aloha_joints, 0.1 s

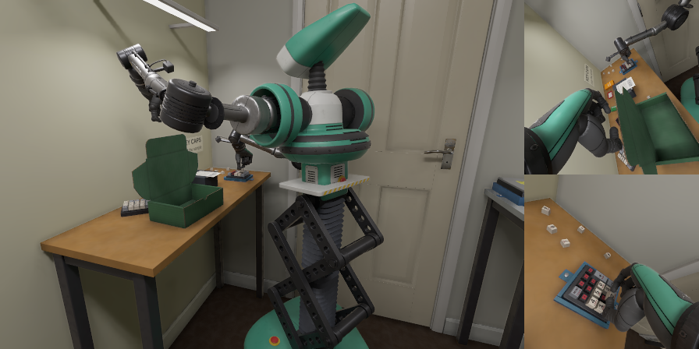R joints 45 -8 -41 77 -18 -115 86, 530 -18 51, -1 0 -100, 55 -84 0, 4, tips 19 33 107, 18 59 108, 7 45 62, -10 43 56, -22 42 51. L joints 82 108 -52 106 128 -86 -44, 329 439 326, 1 0 -100, -64 77 -1, 16, tips 17 -25 107, 17 -69 108, 7 -43 74, -10 -40 66, -21 -39 60. Torso joints 283. Base. Camera -607 755 392, 75 -60 -26, -62 -78 0
[1.436, 1.889, -0.916, 1.849, 2.239, -1.508, -0.770, 0.17, 0.017, -0.025, 0.107, 0.017, -0.069, 0.108, 0.007, -0.043, 0.074, -0.010, -0.040, 0.066, -0.021, -0.039, 0.060, 0.786, -0.147, -0.722, 1.347, -0.322, -2.014, 1.503, 0.04, 0.019, 0.033, 0.107, 0.018, 0.059, 0.108, 0.007, 0.045, 0.062, -0.010, 0.043, 0.056, -0.022, 0.042, 0.051, 0.283, 0.000, 0.000, 0.000]

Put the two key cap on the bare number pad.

[1.436, 1.889, -0.916, 1.848, 2.240, -1.508, -0.771, 0.17, 0.017, -0.025, 0.107, 0.016, -0.070, 0.107, 0.007, -0.043, 0.074, -0.010, -0.040, 0.066, -0.022, -0.040, 0.059, 0.788, -0.153, -0.722, 1.336, -0.328, -2.015, 1.516, 0.00, 0.018, 0.038, 0.103, 0.020, 0.051, 0.104, 0.007, 0.044, 0.063, -0.010, 0.043, 0.056, -0.022, 0.042, 0.051, 0.283, 0.000, 0.000, 0.000]
